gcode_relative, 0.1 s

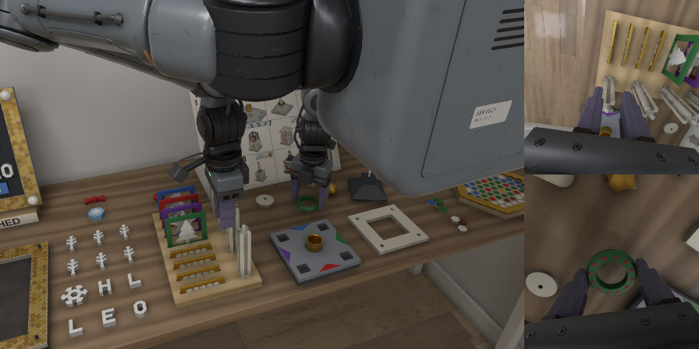R 441 -80 40, 0 0 -100, -76 -65 0, 66. L 283 205 189, 0 -1 -100, 100 -5 0, 26. Base. Camera -377 420 749, 76 -34 -55, -40 -92 2

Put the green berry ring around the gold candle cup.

T1 G91 G1 X-18.3 Y8.2 Z7.6 A0.0 B0.0 C-5.1 S58.0
